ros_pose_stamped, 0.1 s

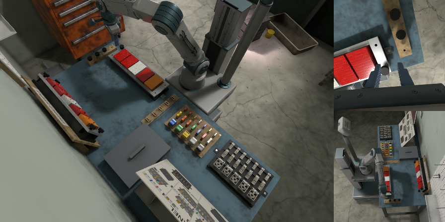R 299 -401 104, 0 0 -100, -24 -97 0, 36. Base. Camera 713 377 873, -36 -30 -88, -71 70 5
pose: {position: {x: 0.2992, y: -0.4008, z: 0.1044}, orientation: {x: -0.993, y: 0.119, z: 0.002, w: 0.001}}
gripper: {position: 0.0362}
base: {forward: 0.0000, left: 0.0000, turn_left: 0.000}

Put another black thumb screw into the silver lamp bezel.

pose: {position: {x: 0.3068, y: -0.4082, z: 0.1052}, orientation: {x: -0.994, y: -0.110, z: -0.001, w: 0.004}}
base: {forward: 0.0001, left: 0.0000, turn_left: 0.000}
